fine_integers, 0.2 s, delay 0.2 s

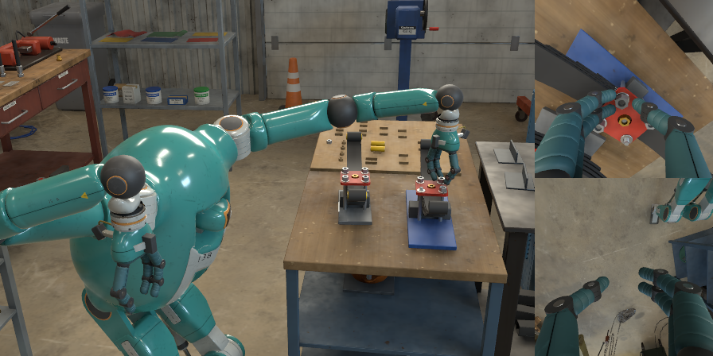R 267 -460 233, 0 0 -100, 0 100 0, 40, tips 0 -29 145, 12 28 146, -12 28 146. L 623 478 125, -1 1 -100, 79 -62 -1, 22, tips 0 20 145, 12 -19 147, -12 -19 146. Base. Camera 896 -1214 886, -40 82 -41, 91 42 -4
26670,-45992,23324,44,-31382,-13,4014,0,-2930,14512,1152,2832,14631,-1151,2755,14642,62307,47752,12545,-28178,-13700,38,2181,0,2017,14531,1152,-1882,14682,-1151,-1867,14645,0,0,0

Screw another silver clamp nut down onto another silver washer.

26665,-45993,23328,43,-31383,-14,4078,0,-2934,14506,1152,2842,14624,-1151,2732,14648,62311,48033,12556,-19181,-24776,-45,2219,0,2069,14512,1152,-1869,14687,-1151,-1855,14650,-1,4,1
